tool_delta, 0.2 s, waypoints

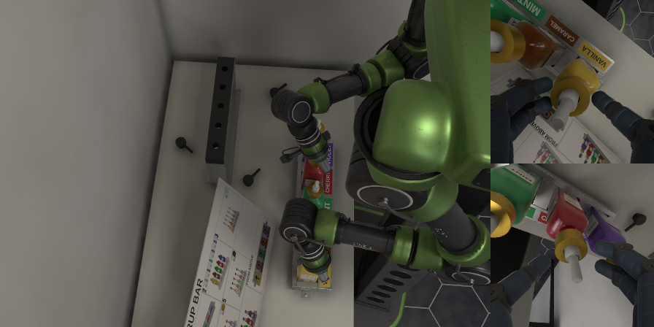R 165 1327 628, 19 96 22, -50 -10 86, 47, tips 0 -32 145, 12 32 147, -12 32 147. L 144 1356 365, 8 98 21, 45 15 -88, 41, tips 0 30 145, 12 -29 147, -12 -28 146. Base. Camera 1548, -1 91 41, 100 1 0

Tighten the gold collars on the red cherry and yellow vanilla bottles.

R507497524494501483500t500500500i500500500m500500500 L500500500t500500500i500500500m500500500 B500500500
